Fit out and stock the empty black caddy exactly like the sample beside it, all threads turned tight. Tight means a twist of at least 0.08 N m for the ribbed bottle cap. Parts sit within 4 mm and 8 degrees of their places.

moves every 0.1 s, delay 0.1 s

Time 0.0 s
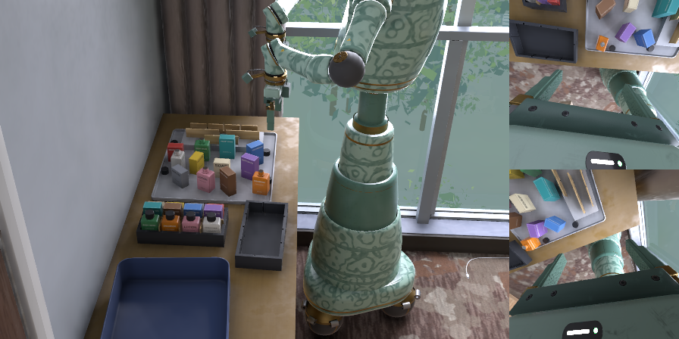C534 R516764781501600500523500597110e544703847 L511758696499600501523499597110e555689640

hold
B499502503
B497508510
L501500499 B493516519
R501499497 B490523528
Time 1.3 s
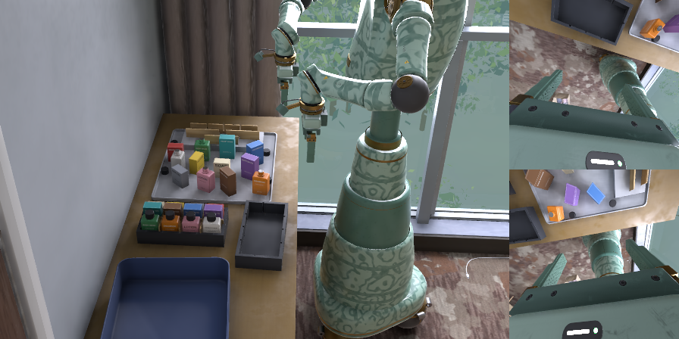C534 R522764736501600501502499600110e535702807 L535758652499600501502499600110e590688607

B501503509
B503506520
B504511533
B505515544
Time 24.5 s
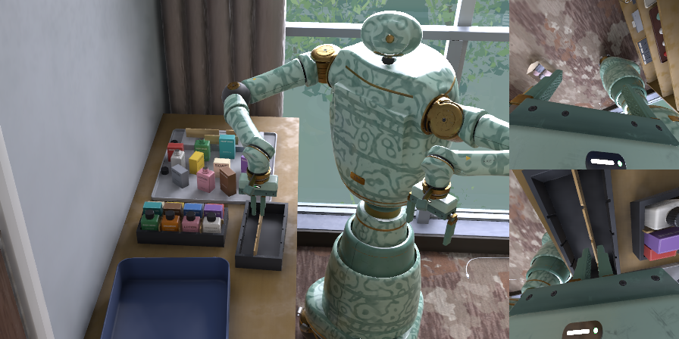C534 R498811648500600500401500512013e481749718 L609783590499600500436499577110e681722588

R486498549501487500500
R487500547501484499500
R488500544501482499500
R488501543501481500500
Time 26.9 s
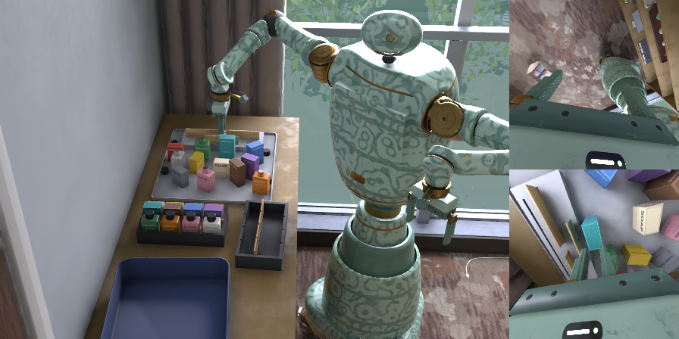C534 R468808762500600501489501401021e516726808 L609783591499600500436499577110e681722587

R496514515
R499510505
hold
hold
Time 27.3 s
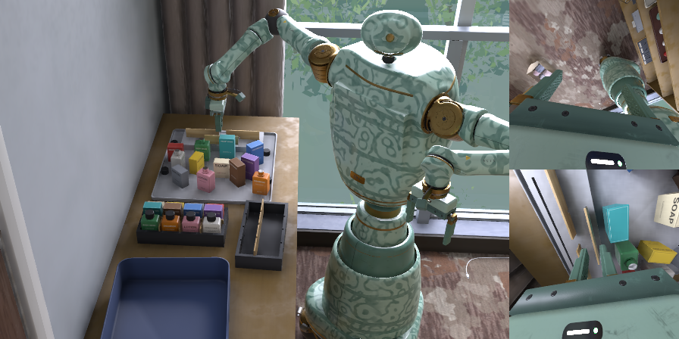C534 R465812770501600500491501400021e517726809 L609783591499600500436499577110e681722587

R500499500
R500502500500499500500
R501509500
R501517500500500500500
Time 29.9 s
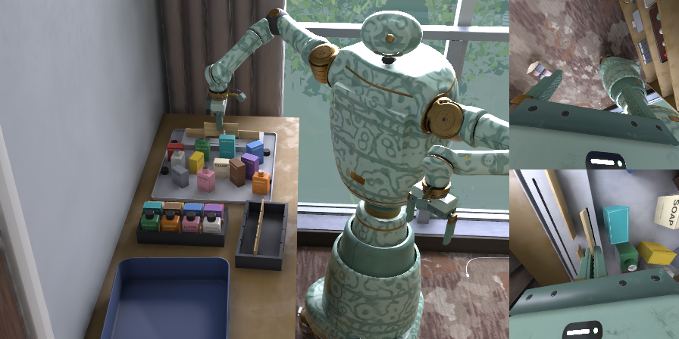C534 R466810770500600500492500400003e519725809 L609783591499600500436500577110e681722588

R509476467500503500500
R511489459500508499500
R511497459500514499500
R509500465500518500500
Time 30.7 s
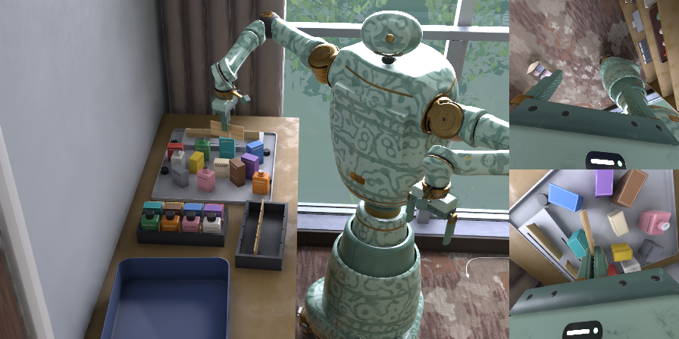C534 R473798744500600501459501409003e509727804 L609783591499600500436499577110e681722587

R507500476500519500500
R507500476500519500500
R506500477500519500500
R506500477499519500500
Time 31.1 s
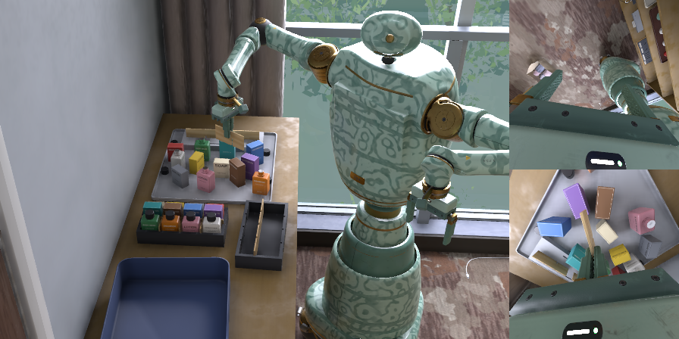C534 R475798733500600501435501424003e502731799 L609783591499600500436499577110e681722587

R507499477499520500500
R507499477500520500500
R506500476500519500500
R506500476500519500500
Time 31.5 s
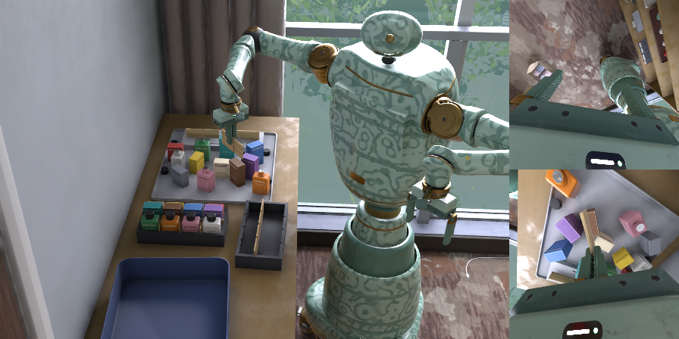C534 R478798722500600501414501450003e494738790 L609783591499600500436499577110e681722587

R507500476500519500500
R507500477499519500500e488506482
R506499477499520500500
R506499477500519500500
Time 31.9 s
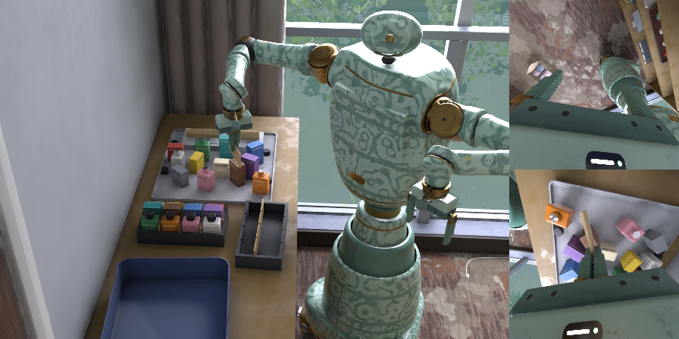C534 R481798711500600500403501477003e489742781 L609783591499600500436500577110e681722587

R507500477500519500500
R507500477500519500500
R507499476500519500500
R506499477499519500500
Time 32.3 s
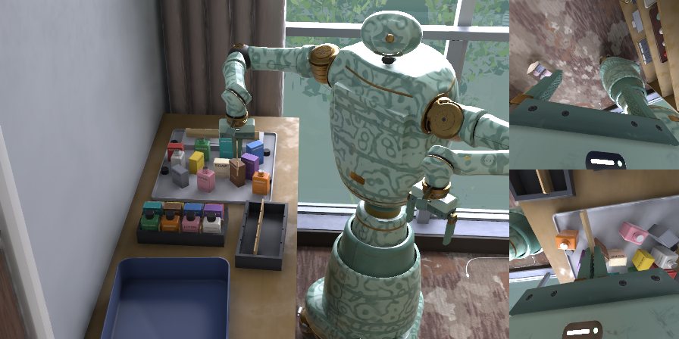C534 R483798701501600501400501506003e483744771 L609783591499600500436500577110e681722587

R507500477499519500500
R507500477499519500500
R507499476500519500500
R506499477500519500500
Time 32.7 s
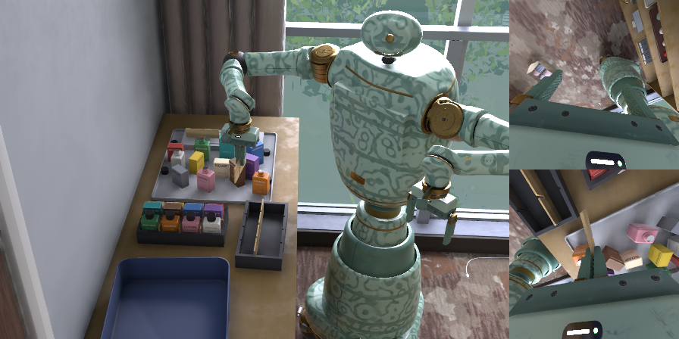C534 R486798690501600501406500534003e480745760 L609783591499600500436500577110e681722587

R506500477500519500500
R507499477499519500500
R507499477499519500500
R507499476499520500500
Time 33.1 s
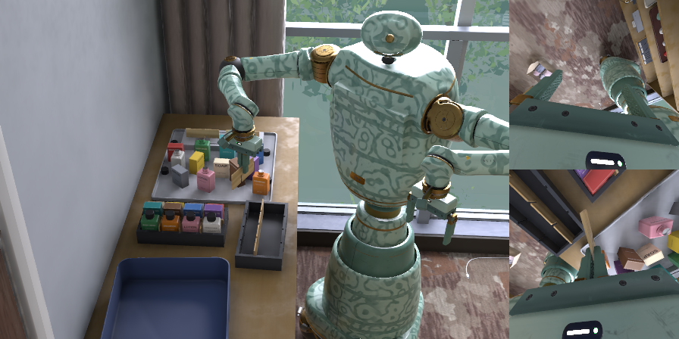C534 R488798681501600501418500557003e478745752 L609783591499600500436500577110e681722587

R507500477500519500500
R507500477500519500500
R507500477499519500500
R506499476499519500500
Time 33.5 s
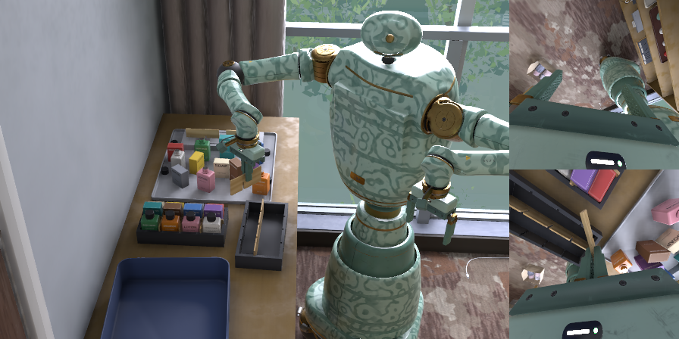C534 R491798670501600501441500581003e477743739 L609783591499600500436500577110e681722587

R506499477500519500500
R507499477500519500500
R507499477499519500500
R507500477499519500500
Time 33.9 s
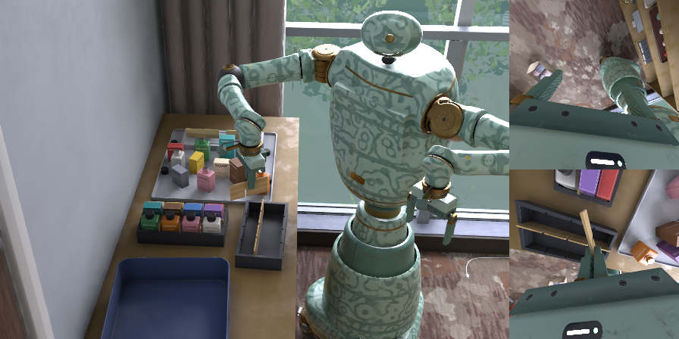C534 R493798660501600501464499593003e477742730 L609783591499600500436500577110e681722587

R507500476499519500500
R507499475500519500500
R508499472500518500500
R510499464499516500500
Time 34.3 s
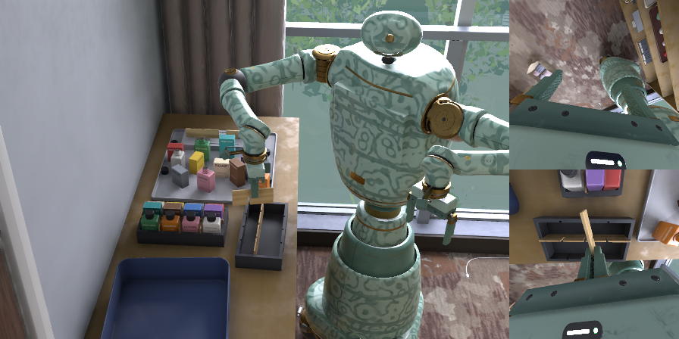C534 R497798648501600501496499600003e480739716 L609783591499600500436500577110e681722587

R511502458499513500500
R511512460499507501500
R509522468499502501500
R505526483
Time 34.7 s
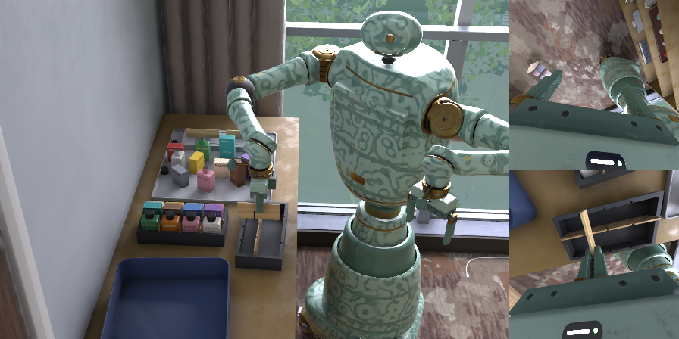C534 R500801633501600501512499599003e486740703 L609783590499600500436500577110e681722587

R502525495e506520495
R500515500
hold
hold
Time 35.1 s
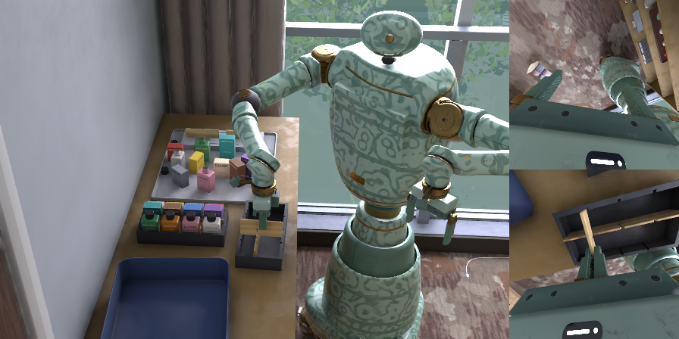C534 R502810628501600500512500599003e490747699 L609783591499600500436499577110e681722588

R501500501
R500503501
R499507501501500500500
R499509500
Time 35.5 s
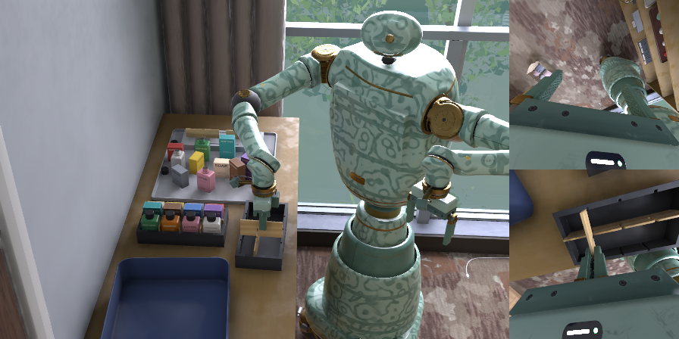C534 R502811628501600500512500599003e490747699 L609783591499600500436499577110e681722588

R500509500
R501508501
R500506501
R500505500
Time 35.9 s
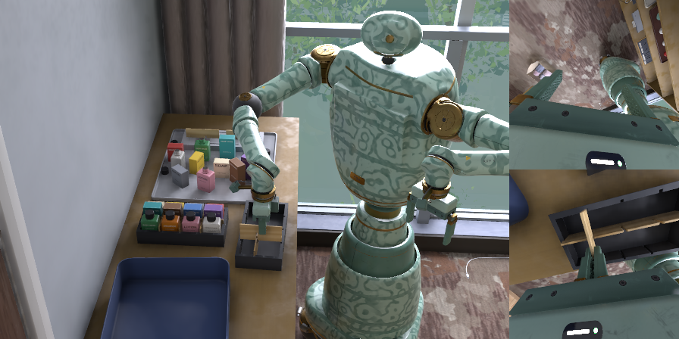C534 R502815628501600501512499599003e491750698 L609783591499600500436499577110e681722588

R500504500
R500503500
hold
R500500500
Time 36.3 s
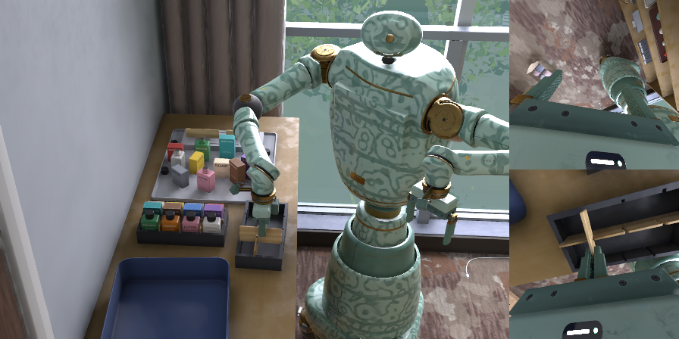C534 R501817628500600501512499599003e491751698 L609783591499600500436499577110e681722588

hold
hold
R500503500
R500508501
R500512501
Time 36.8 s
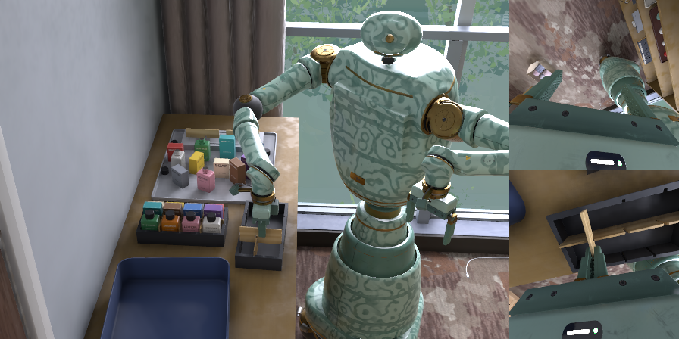C534 R501818628501600501512499599003e491751698 L609783591499600500436499577110e681722588

R500514500
R500515500
R500514500
R500510500
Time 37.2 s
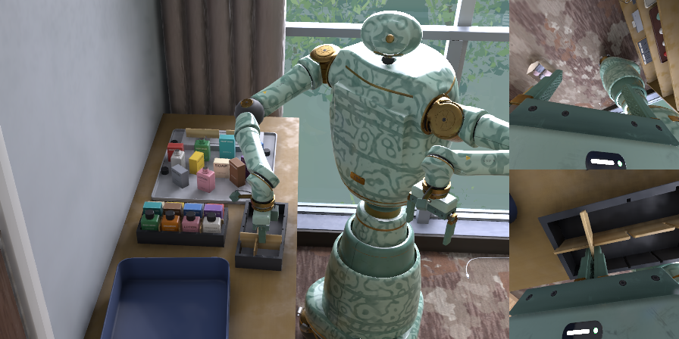C534 R501824628501600501512499599003e492755698 L609783591499600500436499577110e681722588

R500507500
hold
hold
R500500500500500500500
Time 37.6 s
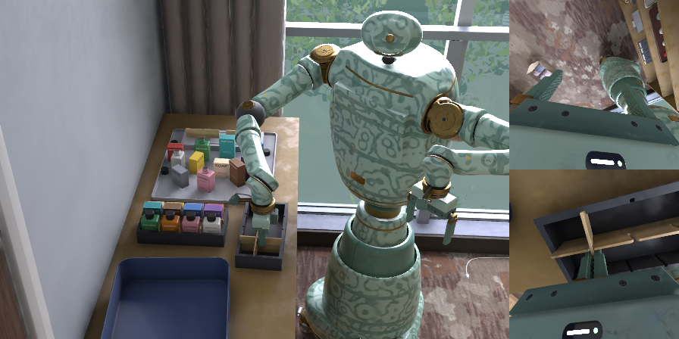C534 R501826628501600501512499599003e493756698 L609783591499600500436499577110e681722588

hold
hold
hold
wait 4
R500500500500500500511
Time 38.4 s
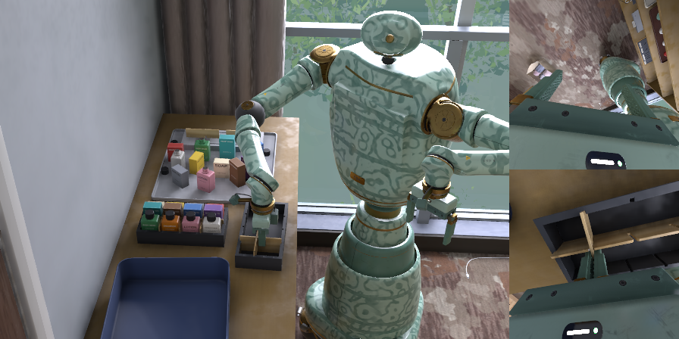C534 R501826628501600501512499599003e493756698 L609783591499600500436499577110e681722588

hold
hold
R500493501
R501484501
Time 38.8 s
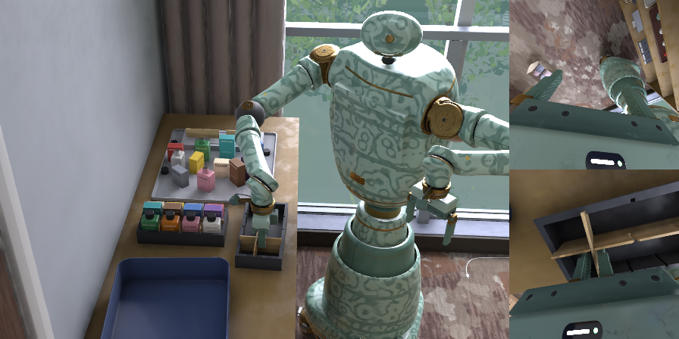C534 R501826628501600501512499599014e493756698 L609783591499600500436499577110e681722588

R500473502
R499463505
R494465517
R488477534500500500508
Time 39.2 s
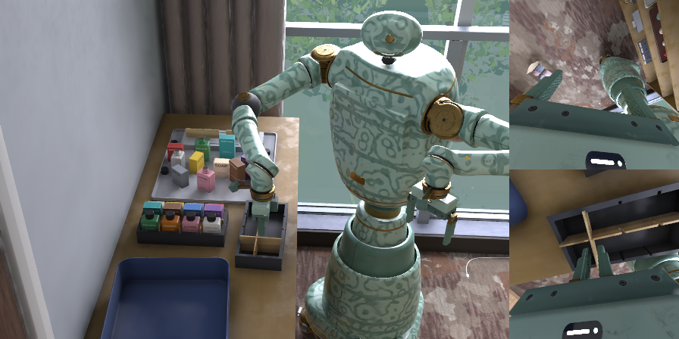C534 R501813630501600501512499599014e490750699 L609783590499600500436499577110e681722588

R483488546
R481495552
R481499554
R481500554501499500500
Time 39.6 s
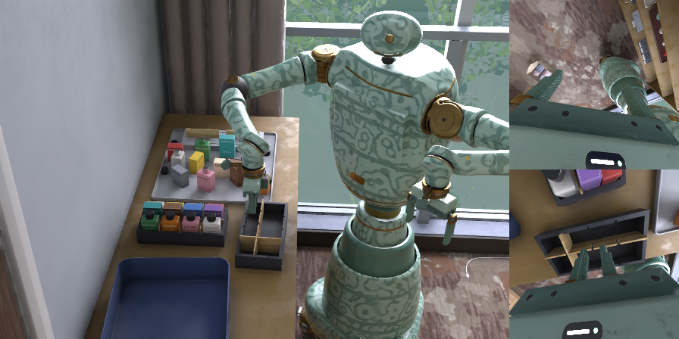C534 R493808653501600500512500599022e479745723 L609783591499600500436499577110e681722588

R480500554
R480500554
R481500554
R481500555
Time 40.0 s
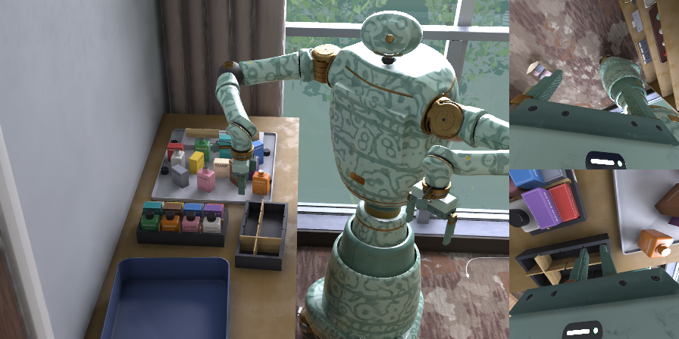C534 R485808676500600500511500599022e477743747 L609783591499600500436499577110e681722588

R481500554501499500500
R480501555
R480500554
R480500555
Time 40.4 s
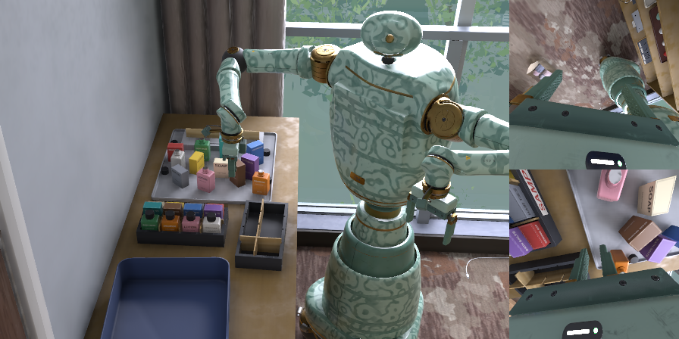C534 R476808700500600500510500599022e483741771 L609783591499600500436499577110e681722588

R481500553
R481499554
R481500554501499500500
R481500553
